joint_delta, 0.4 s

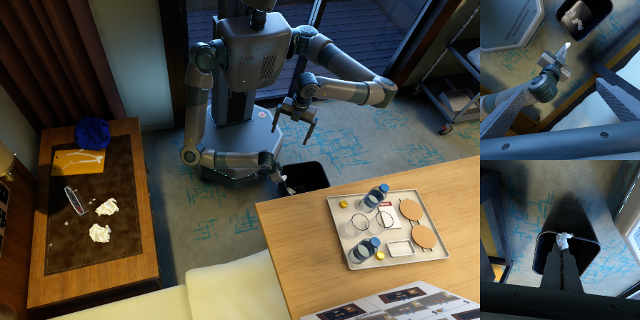R joints 29 20 -58 107 48 -79 -25, 461 49 396, 1 46 -89, -100 2 1, 2. L joints 94 20 -75 121 97 -100 59, 458 12 775, 6 -6 -100, 69 72 0, 128. Torso joints 407. Base. Camera 1103 -545 1769, -49 26 -83, 35 93 9

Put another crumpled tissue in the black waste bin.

R536351415325507539379498 B500500500
